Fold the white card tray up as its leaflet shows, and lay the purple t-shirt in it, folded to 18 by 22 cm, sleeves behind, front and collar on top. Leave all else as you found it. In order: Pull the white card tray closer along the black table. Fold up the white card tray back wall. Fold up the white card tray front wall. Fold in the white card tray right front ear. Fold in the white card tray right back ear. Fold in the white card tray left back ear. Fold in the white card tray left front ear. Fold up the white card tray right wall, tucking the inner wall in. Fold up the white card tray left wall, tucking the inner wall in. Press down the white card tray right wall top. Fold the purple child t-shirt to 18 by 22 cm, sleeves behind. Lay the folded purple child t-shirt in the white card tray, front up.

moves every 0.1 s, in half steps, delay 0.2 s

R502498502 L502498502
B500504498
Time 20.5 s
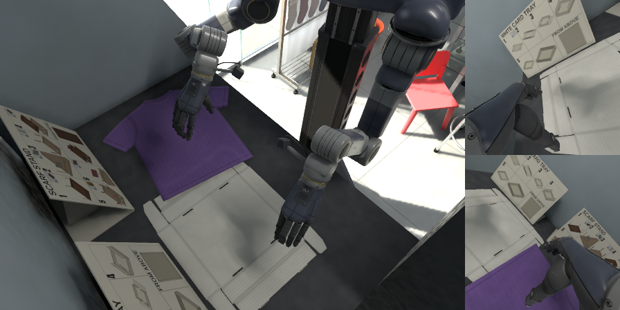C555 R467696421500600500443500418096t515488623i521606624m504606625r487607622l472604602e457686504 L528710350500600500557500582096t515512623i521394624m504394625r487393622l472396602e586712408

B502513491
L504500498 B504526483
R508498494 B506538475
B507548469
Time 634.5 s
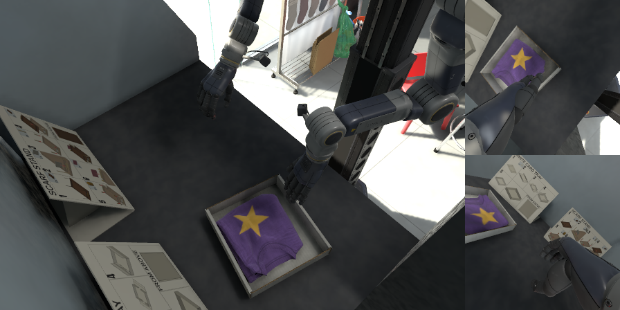C555 R480698437491599489438486423050t515514625i521579625m504580625r488580621l472582609e519629537 L550707382559577522573437526029t555396574i526357596m504347602r482356598l460378585e611660402

L484510503509500476500
L484510503509498476500
L484510503509498478500
L488506502507500484500
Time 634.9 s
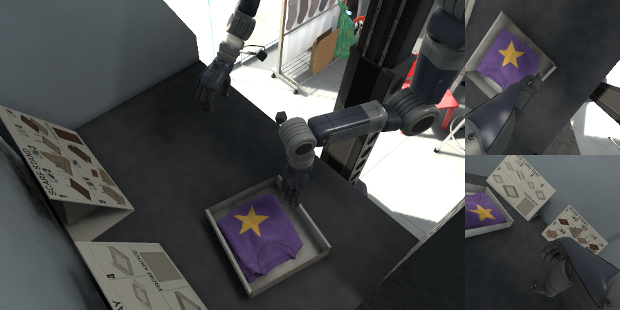C555 R479697440491599489437486424050t515514625i521579625m504580625r488580621l472582609e520627539 L547709383573563527559422522029t555396574i526357596m504347602r482356598l460378585e599661394

L496502502504500492500
hold
hold
hold
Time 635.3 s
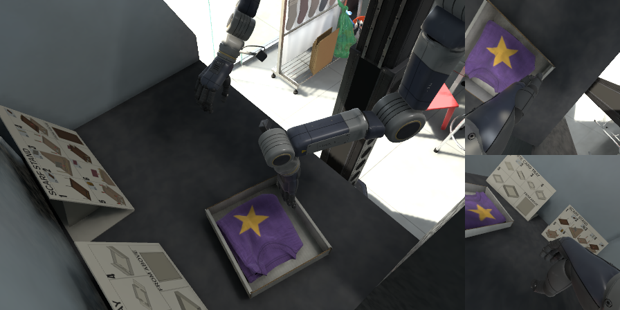C555 R479697440491599489437486424050t515514625i521579625m504580625r488580621l472582609e520627539 L544710383581551531547414518029t555396574i526357596m504347602r482356598l460378585e590660390

R502500500
L502500498
hold
L504500498
hold
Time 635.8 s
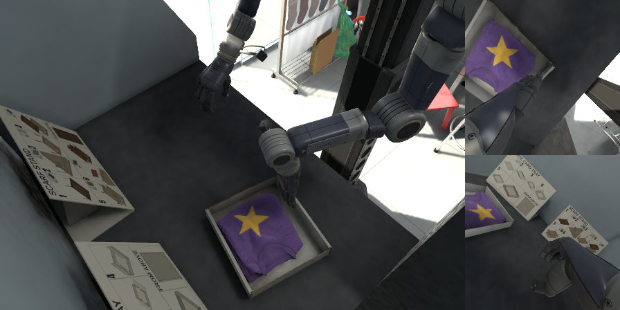C555 R479697441491599489437486424050t515514625i521579625m504580625r488580621l472582609e520627539 L544710383580551531548414518029t555396574i526357596m504347602r482356598l460378585e590660390

hold
L502500500
L506504504498498504500
L512512510496492508500
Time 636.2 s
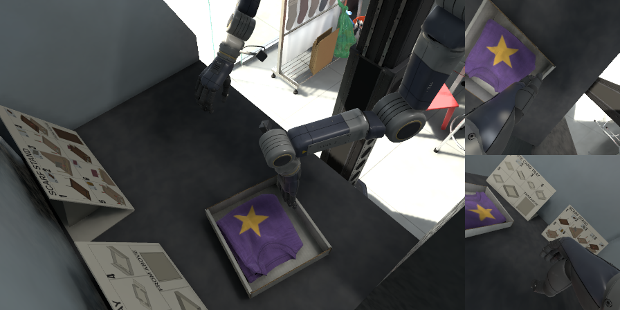C555 R479697440491599489437486424050t515514625i521579625m504580625r488580621l472582609e520627539 L544710383580551531548414518029t555396574i526357596m504347602r482356598l460378585e590660390

L516516511494488510500
L516518511496488510500
L512520510496492508500
L508524506
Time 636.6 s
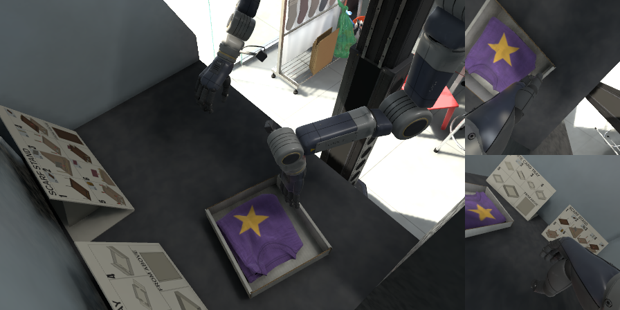C555 R479697440491599489437486424050t515514625i521579625m504580625r488580621l472582609e520627539 L546713385575557534551417524029t555396574i526357596m504347602r482356598l460378585e595661392

L504526502500500502500
L502528500500500502500
L504528500
L504526502498500502500
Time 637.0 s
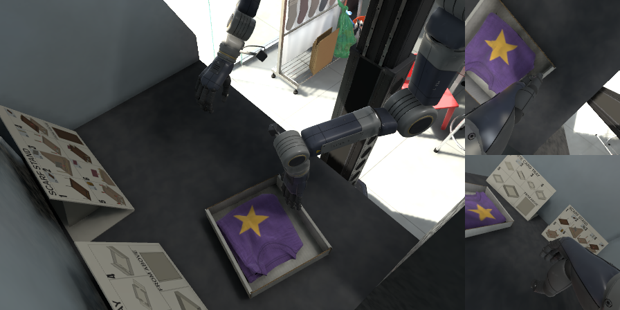C555 R479697440491599489437486424050t515514625i521579625m504580625r488580621l472582609e520627539 L547718386573559535553419526029t555396574i526357596m504347602r482356598l460378585e598661394

L504522502498500504500
L502514500496500508500
L502510498494500512500
L502510498493500514500
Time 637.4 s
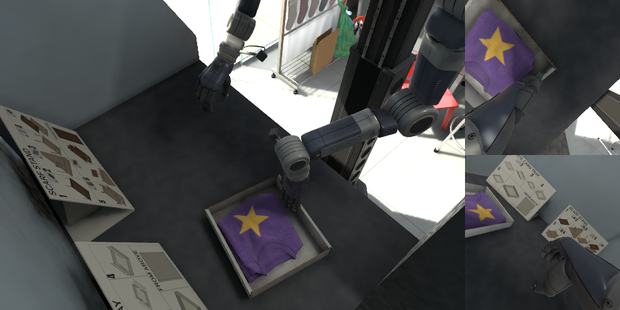C555 R479697440491599489437486424050t515514625i521579625m504580625r488580621l472582609e520627539 L547724386571561535555421527029t555396574i526357596m504347602r482356598l460378585e599661395

L500508500494500512500
L500508500494500512500
L502510498494500512500
L502510500494500512500
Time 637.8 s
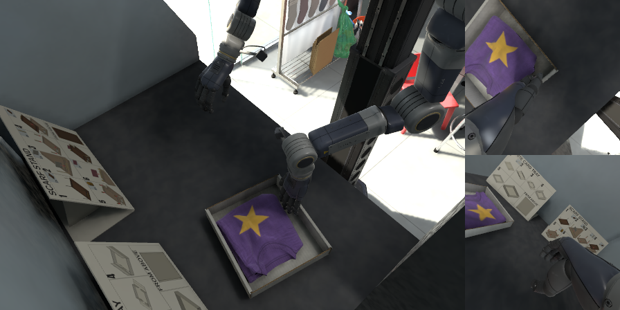C555 R479697440491599489437486424050t515514625i521579625m504580625r488580621l472582609e520627539 L547726386565569532562428530029t555396574i526357596m504347602r482356598l460378585e603661397

L502508500494500512500
L502508500492500512500
L500508498493500514500
L500510500495500514500
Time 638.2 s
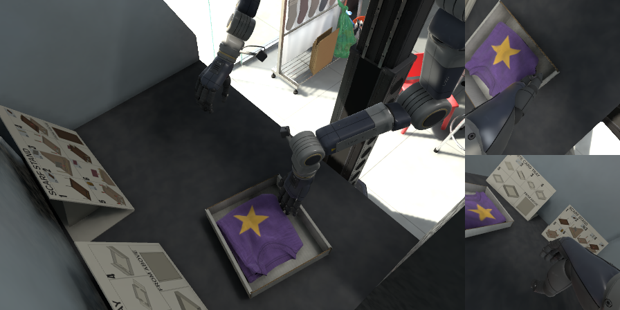C555 R479697440491599489437486424050t515514625i521579625m504580625r488580621l472582609e520627539 L546729385558576528568435533029t555396574i526357596m504347602r482356598l460378585e608661399

L502510500494500512500
L502510500494500512500
L502510500494500512500
L502508498494500512500
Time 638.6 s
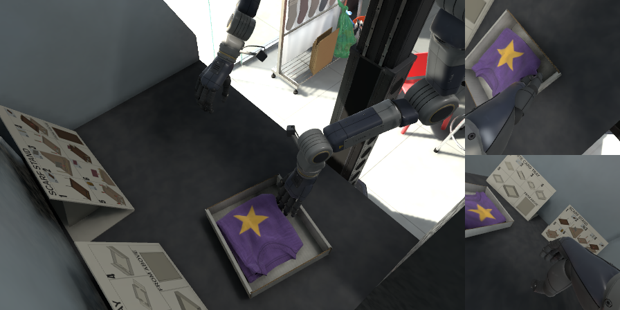C555 R479697440491599489437486424050t515514625i521579625m504580625r488580621l472582609e520627539 L546731385550583525574444536029t555396574i526357596m504347602r482356598l460378585e613660402

L500506498494500510500
hold
hold
hold
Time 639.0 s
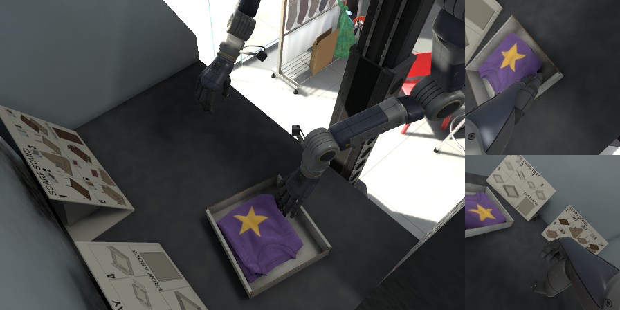C555 R479697440491599489437486424050t515514625i521579625m504580625r488580621l472582609e520627539 L545733385544587521578451538029t555396574i526357597m504347602r482356598l460378585e617659404

L502500500
hold
L502498500502500498500
L504494502504500494500
L504488502506500488500
L504486502507500484500
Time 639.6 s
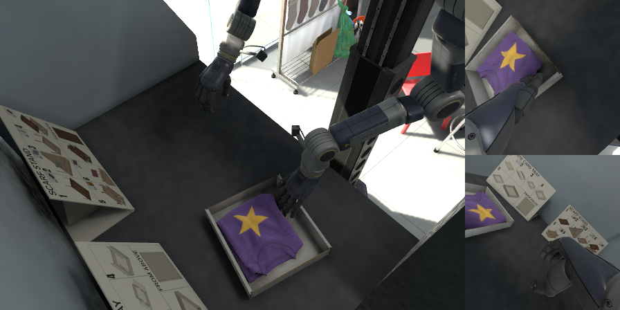C555 R479697440491599489437486424050t515514625i521579625m504580625r488580621l472582609e520627539 L545733385545587522578450538029t555396574i526357597m504347602r482356598l460378585e617659404

L504486502509500484500
L506486502509500484500
L506484502507500484500
L504484502507500484500
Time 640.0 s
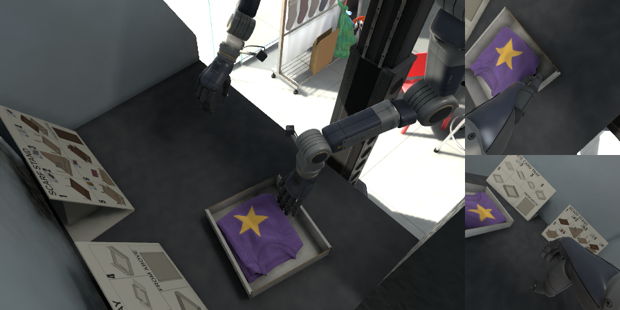C555 R479697440491599489437486424050t515514625i521579625m504580625r488580621l472582609e520627539 L546730386555579527571439535029t555396574i526357596m504347602r482356598l460378585e612660402

L504486502507500484500
L504486502507500484500
L504484502507500486500
L504474502506500490500
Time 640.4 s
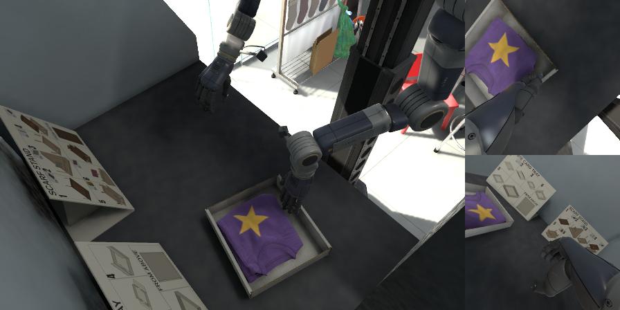C555 R479697440491599489437486424050t515514625i521579625m504580625r488580621l472582609e520627539 L547726386564570531563429531029t555396574i526357596m504347602r482356598l460378585e606661398

L502464500504500494500
L500460500502500496500
L500460500502500496500
L500462498502500496500
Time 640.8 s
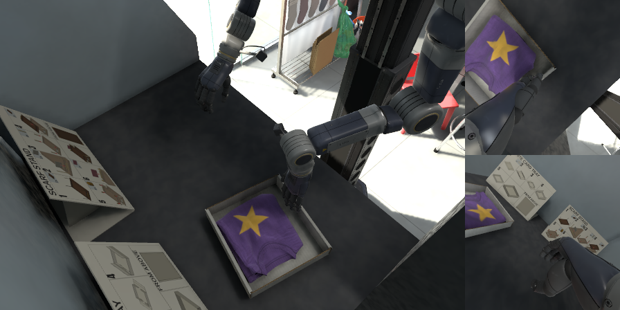C555 R479697440491599489437486424050t515514625i521579625m504580625r488580621l472582609e520627539 L548720386569564534557423528029t555396574i526357596m504347602r482356598l460378585e602661396

L502462498502500496500
L502460500502500496500
L500462500502500496500
L500478500
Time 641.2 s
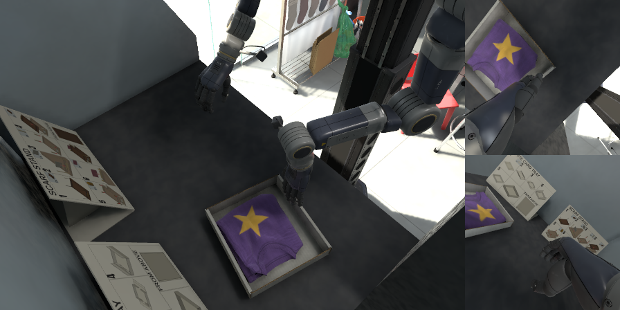C555 R479697440491599489437486424050t515514625i521579625m504580625r488580621l472582609e520627539 L548711386571562535555421527029t555396574i526357596m504347602r482356598l460378585e601661395

L502494500
hold
hold
R506496504t500491500i500509501m500508501r500508500l500509500 L516488501496502510500
R510494508t500483500i500517501m500517501r500516500l500514498 L528478501493502518500
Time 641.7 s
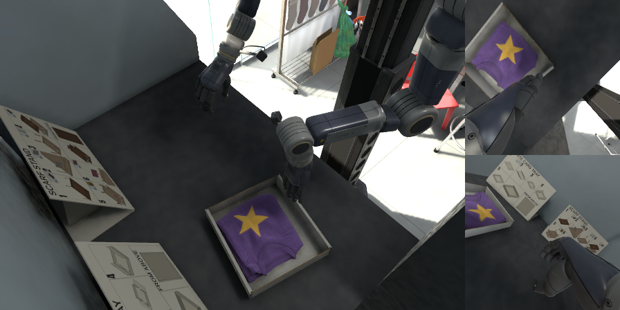C555 R479697440491599489437486424050t515514625i521579625m504580625r487580621l472582609e520627539 L547707386572560535554420527029t555396574i526357596m504347602r482356598l460378585e599661395

R512494510t500478499i500521500m500523500r500519500l500517494 L532474501491502522500
R512494510t500482498i500514499m500518499r500518500l500513494 L532474503491502522500
R512494510i500509498 L532474503489502522500
R510494510 L532474501491502522500
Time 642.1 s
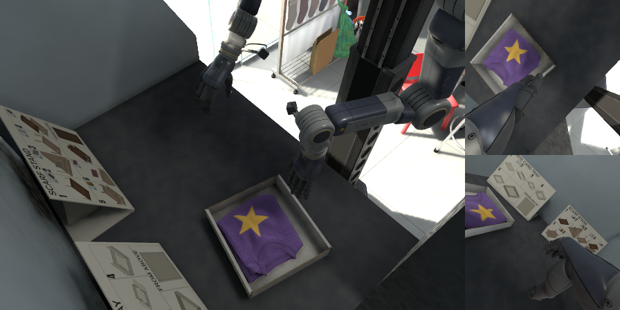C555 R481697442491599489437486424091t515494624i521600626m504600626r487599622l472598606e521626540 L552703386563571530565430530029t555396574i526357596m504347602r482356598l460378585e608661400

R510494510 L532476501491502520500
R510496510 L532476503491502520500
R512496508 L532474503491502522500
R512494508 L532476501489502522500
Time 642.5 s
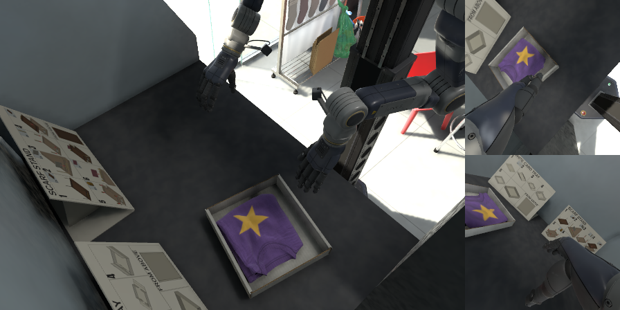C555 R483695444491599489437486424096t515488623i521606624m504606625r487606622l472604602e524624541 L558698386550583523576445534029t555396574i526357596m504347602r482356598l460378585e622657408

R510494510 L532476501489502522500
R510494510 L532476503491502522500
R510494510 L532476503491502520500
R510496508 L528478501491504520500
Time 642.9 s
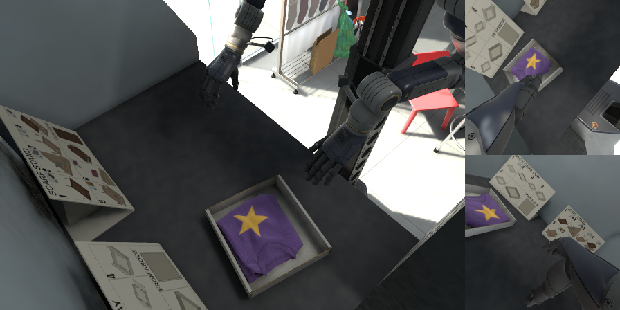C555 R485694446491599489437486424096t515488623i521606624m504606625r487606622l472604602e527622543 L565692386535592515585462537029t555396574i526357596m504347602r482356598l460378585e637649417

R506498504500500498500 L518486501494502512500
hold
hold
R500500498
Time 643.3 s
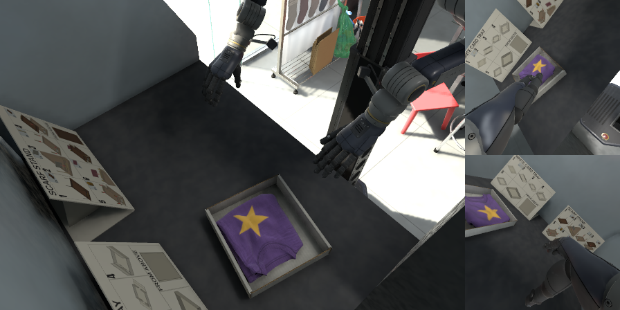C555 R486694448491599489437486424096t515488623i521606624m504606625r487606622l472604602e528620544 L569689387524597510589474537029t555396574i526357596m504347602r482356598l460378585e649637424

hold
hold
hold
R502500498
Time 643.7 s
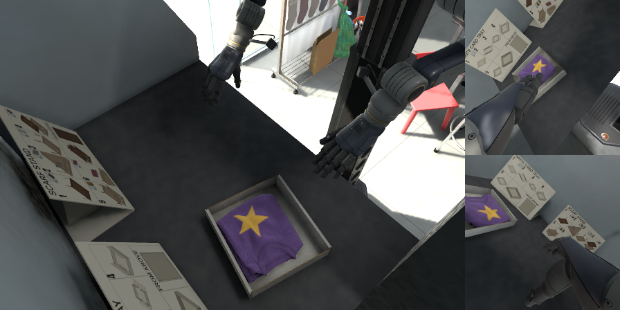C555 R486694447492599489437486424096t515488623i521606624m504606625r487606622l472604602e528620544 L569689387524596510589474537029t555396574i526357596m504347602r482356598l460378585e649637424

R502500498
L500500498
hold
hold
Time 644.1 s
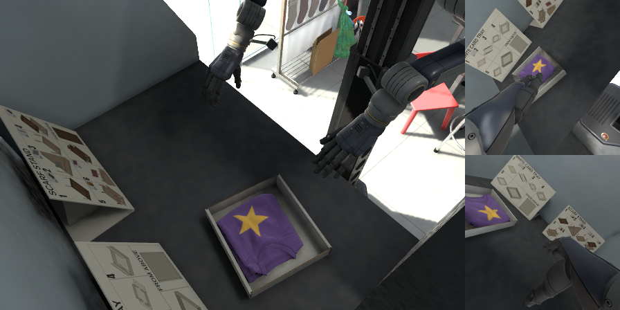C555 R486694447492599489437486424096t515488623i521606624m504606625r487606622l472604602e528620544 L569689387524596510589474537029t555396574i526357596m504347602r482356598l460378585e649637424

hold
hold
hold
hold
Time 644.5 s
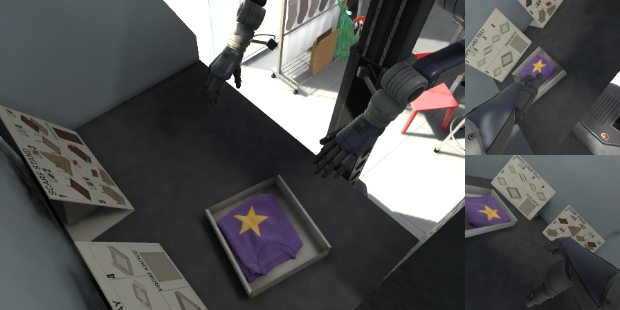C555 R487694447492599489437486424096t515488623i521606624m504606625r487606622l472604602e528620544 L569689387524596510589474537029t555396574i526357596m504347602r482356598l460378585e649637424

hold
hold
hold
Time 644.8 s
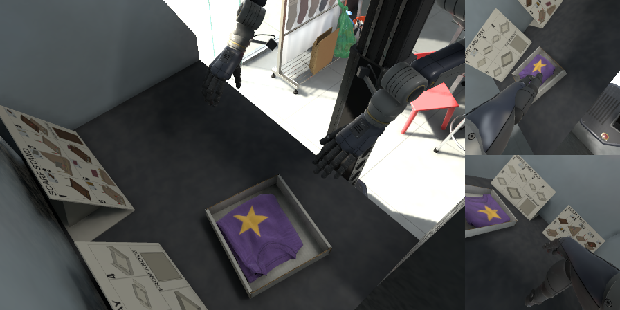C555 R487694447492599489437486424096t515488623i521606624m504606625r487606622l472604602e528620544 L569689387524596510589474537029t555396574i526357596m504347602r482356598l460378585e649637424

hold
hold
hold
hold
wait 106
done
